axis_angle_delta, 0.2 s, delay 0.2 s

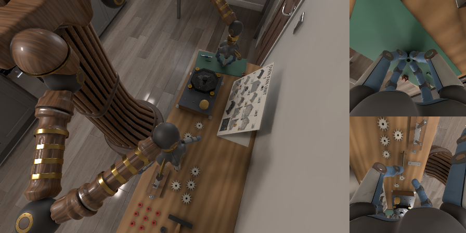R 494 -380 1136, 0 0 -100, -67 75 0, 40, tips 0 -30 179, 144 0 159, 0 30 179, -146 0 157. L 702 398 905, 0 0 -100, -8 -100 0, 20, tips 0 21 179, 17 2 179, 2 -19 180, -23 -2 179. Base. Camera 564 -538 1938, -10 39 -91, 98 22 -2

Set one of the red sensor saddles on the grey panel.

right position: 0.0 0.0 0.0; gripper: 4.0; thumb: 0.0 0.0 0.0; index: 0.2 0.0 -0.2; middle: 0.0 0.0 0.0; ring: 0.0 0.0 0.0
left position: 0.0 0.0 -0.1; rotation: -0.26 0.54 0.80 0.2; gripper: 3.4; thumb: 0.0 0.7 -0.1; index: 1.0 -0.1 -0.1; middle: -0.1 -0.9 -0.1; ring: -0.7 0.1 -0.1
